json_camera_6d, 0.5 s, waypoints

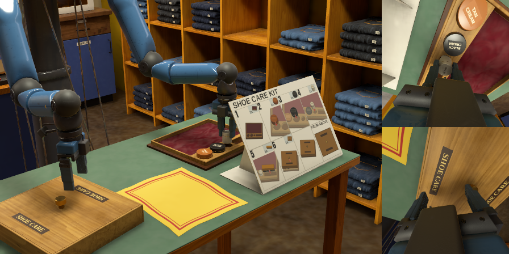R -327 144 1442, 3 93 37, -15 37 -92, 94. L 130 22 1826, 3 93 36, -87 -16 47, 32. Base. Camera 767, -3 -93 -37
{"right": {"position": [-0.327, 0.144, 1.442], "rotation": [0.988, 0.026, -0.152, -0.151, 0.366, -0.918], "gripper": 0.094}, "left": {"position": [0.130, 0.022, 1.826], "rotation": [-0.500, 0.327, -0.802, -0.866, -0.158, 0.475], "gripper": 0.032}, "base": [0.000, 0.000, 0.000]}

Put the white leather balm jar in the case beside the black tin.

{"right": {"position": [-0.327, 0.145, 1.442], "rotation": [0.988, 0.027, -0.152, -0.151, 0.366, -0.918], "gripper": 0.094}, "left": {"position": [0.131, 0.023, 1.826], "rotation": [-0.500, 0.327, -0.802, -0.866, -0.159, 0.474], "gripper": 0.000}, "base": [0.000, 0.000, 0.000]}
